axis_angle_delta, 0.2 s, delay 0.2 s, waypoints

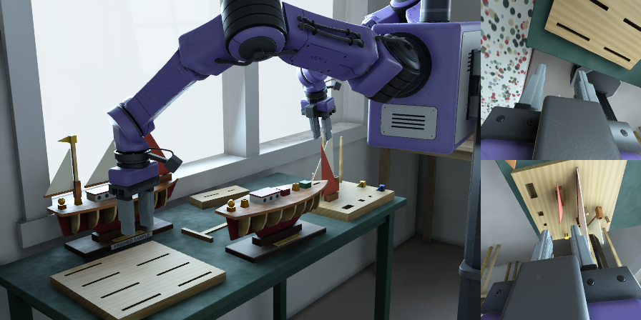R 451 -318 254, -4 -28 -96, 99 -15 0, 30. L 477 480 212, 0 0 -100, 4 -100 0, 45. Base. Camera -268 1235 598, 53 -81 -24, -84 -55 -2

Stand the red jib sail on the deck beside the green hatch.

right position: 0.0 -0.8 -0.1; rotation: -0.65 0.18 0.74 0.6
left position: 0.0 0.0 0.0; rotation: 0.07 1.00 0.06 0.2
base: 0.0 0.0 0.0
